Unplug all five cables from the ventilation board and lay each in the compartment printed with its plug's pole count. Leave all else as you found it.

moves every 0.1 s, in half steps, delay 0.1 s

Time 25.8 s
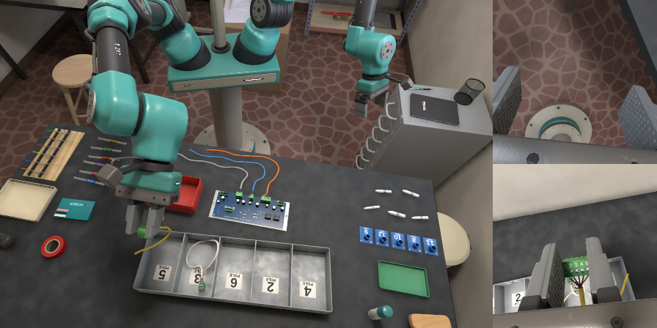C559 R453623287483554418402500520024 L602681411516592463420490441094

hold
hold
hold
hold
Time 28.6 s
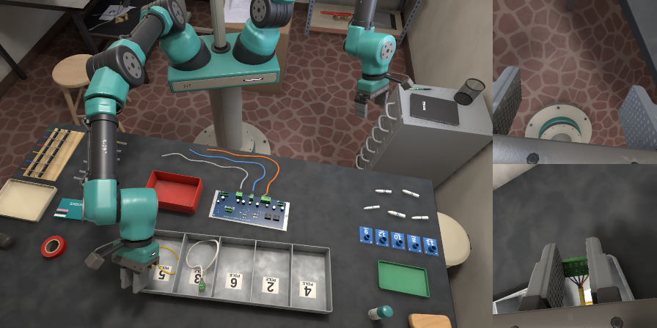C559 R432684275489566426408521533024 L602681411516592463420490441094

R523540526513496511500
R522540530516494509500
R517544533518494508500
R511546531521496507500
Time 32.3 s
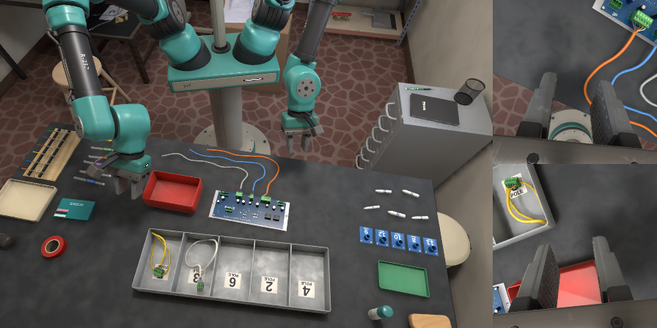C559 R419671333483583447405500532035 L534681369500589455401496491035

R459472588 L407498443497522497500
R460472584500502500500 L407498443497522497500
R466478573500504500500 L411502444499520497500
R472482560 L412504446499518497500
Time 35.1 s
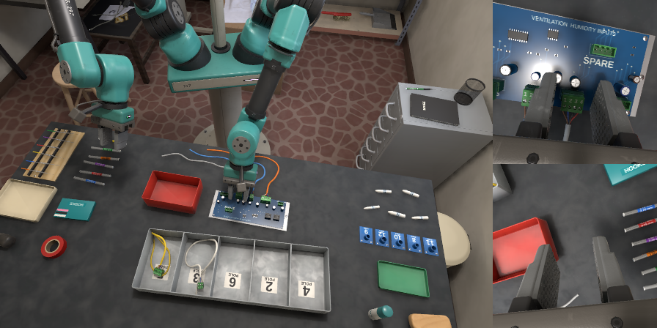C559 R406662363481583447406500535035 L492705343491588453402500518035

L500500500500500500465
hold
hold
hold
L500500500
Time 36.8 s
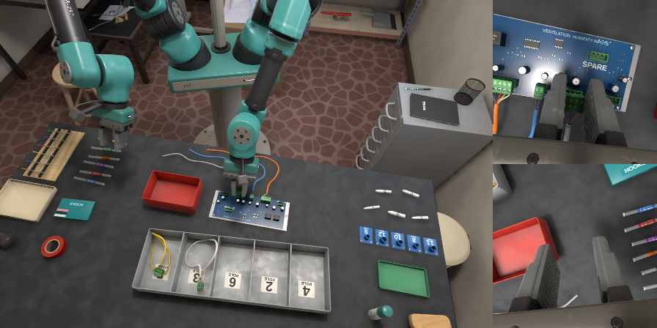C559 R406662363481583447406500535035 L493694342493585448401502516019

L516402484477488499500
L518398483475488498500
L521392481473486498500
L520394483473486498500
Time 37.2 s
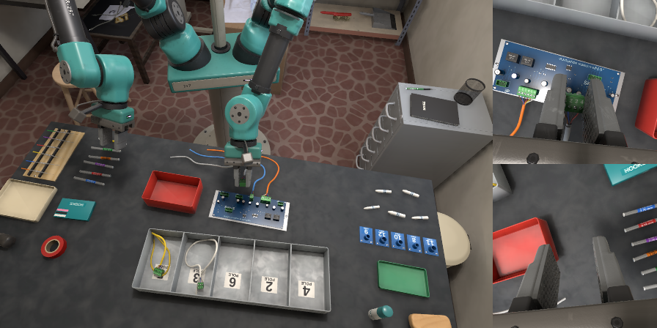C559 R406662363481583447406500535035 L497674338499576435400505507019

L518394483473488498500
L518394483476488496500
L518394483475486498500
L520394483473486498500
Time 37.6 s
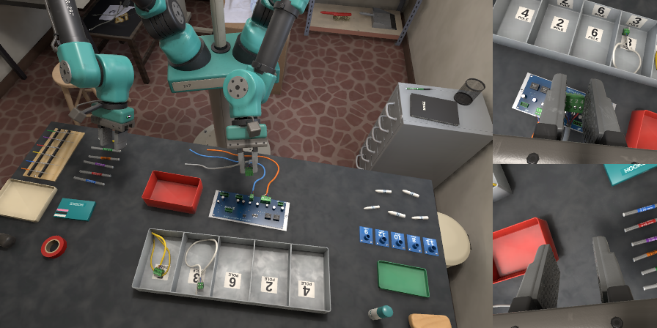C559 R406662363481583447406500535035 L501651335507562422400507496019

L523398482476486496500
L529400476476488496500
L536418467478490497500
L550428457479490500500
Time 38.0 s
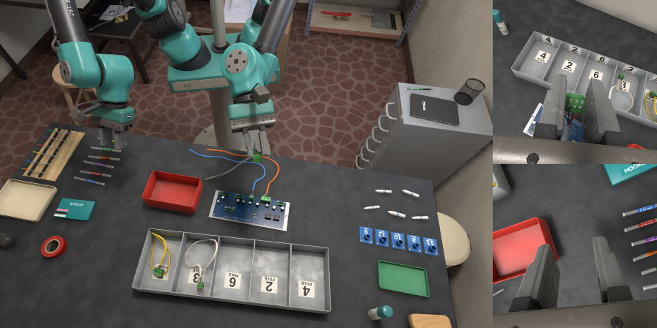C559 R406662363481583447406500535035 L506628331517547413401507485019

L560438450484490499500
L571446443484492499500
L572454441484492499500
L575458438485492500500
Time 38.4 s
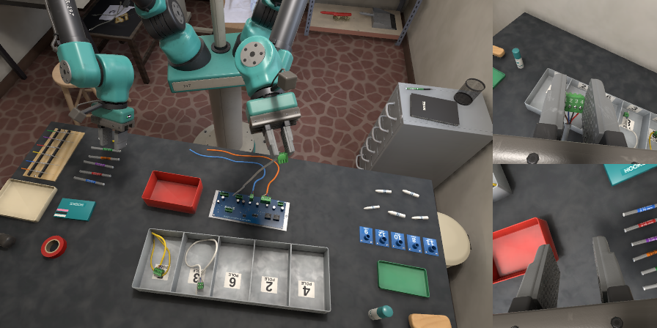C559 R406662363481583447406500535035 L519614320523534409403505477019

L574456440486494498500
L577456439484494497500
L574458440484492499500
L572458439485492500500
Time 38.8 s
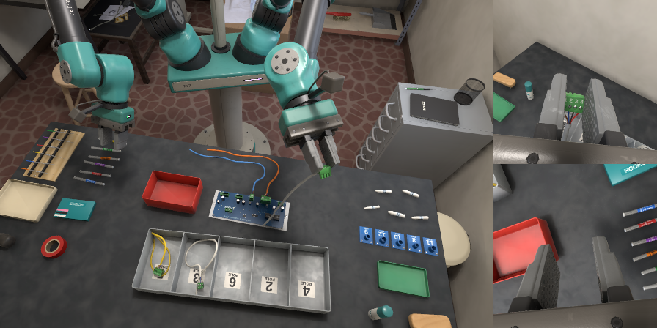C559 R406662363481583447406500535035 L535604307529524407404503471019

L571456443486492498500
L563462447488494498500
L551470460490496499500
L532480472492496499500
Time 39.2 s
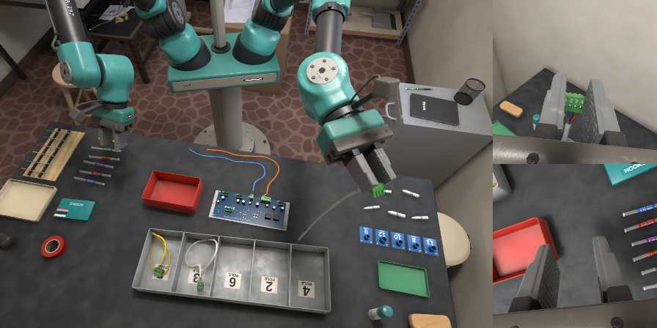C559 R406662363481583447406500535035 L550595294534515407406501466019

L520488483494498500500
L509494490
hold
hold
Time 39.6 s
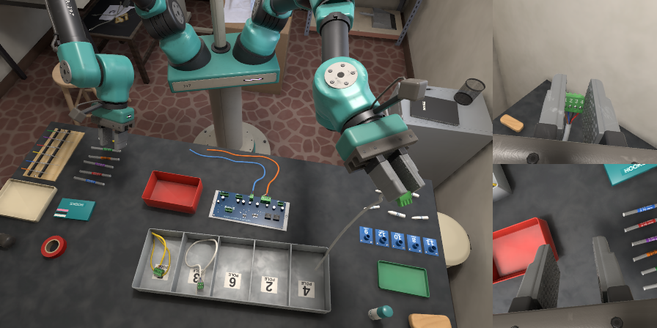C559 R406662363481583447406500535035 L556592290535511407407500464019

hold
hold
hold
hold
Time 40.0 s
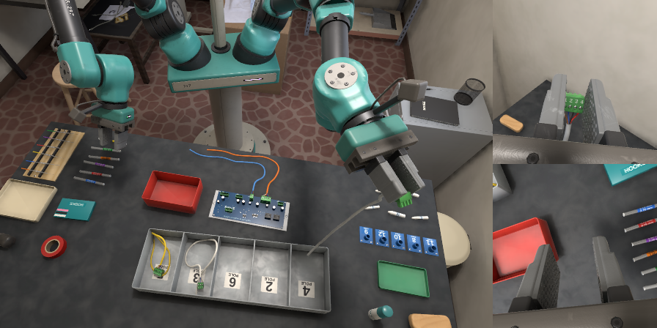C559 R406662363481583447406500535035 L556592290535511407407500465019

hold
hold
hold
hold
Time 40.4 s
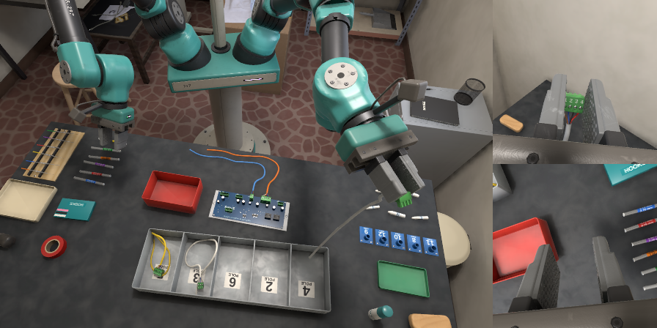C559 R406662363481583447406500535035 L556592290535511407406500465019

hold
hold
hold
hold
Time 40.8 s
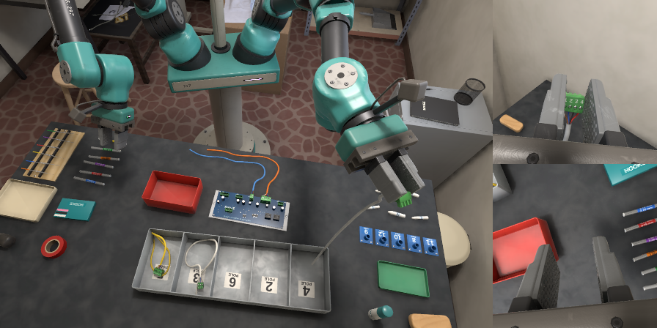C559 R406662363481583447406500535035 L556592290535511407406500465019

hold
hold
L497512503504500501500
L493526508508500502500
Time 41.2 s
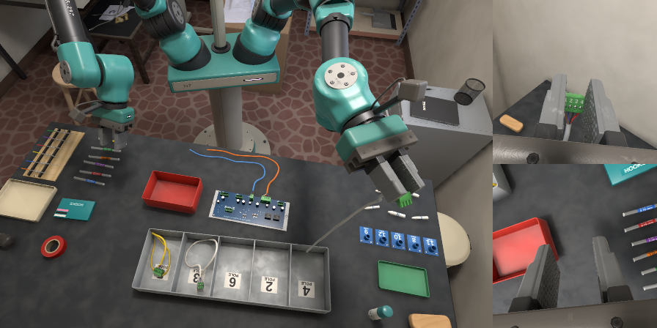C559 R406662363481583447406500535035 L556592290535511407406500465019

L486538510508500502500
L485548508506502502500
L484554497503504503500
L488554484
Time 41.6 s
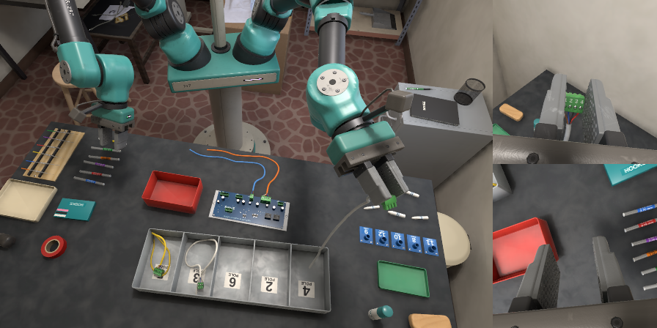C559 R406662363481583447406500535035 L553600291534516407406500465019

L490554459498502499500
L493552437494502498500
L499550426492502498500
L504546434492502498500
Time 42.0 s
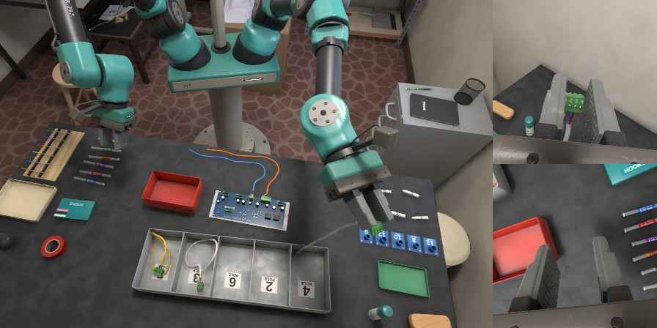C559 R406662363481583447406500535035 L551612283533515407406499467019

L508550456494500498500
L509550480
L503550490499498497500
L497554491499496497500
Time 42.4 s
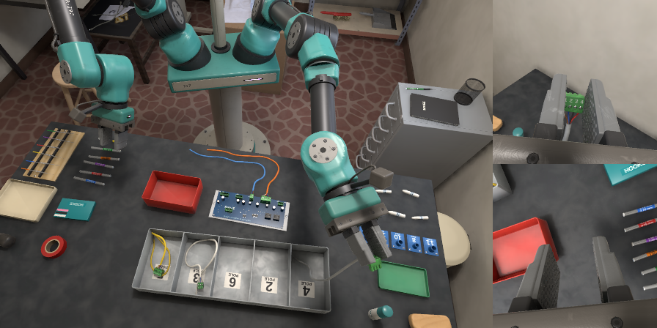C559 R406662363481583447406500535035 L552623274533511406406499467019

L489560490501496498500
L486564491504498499500
L485566501508498501500
L487568513512498502500
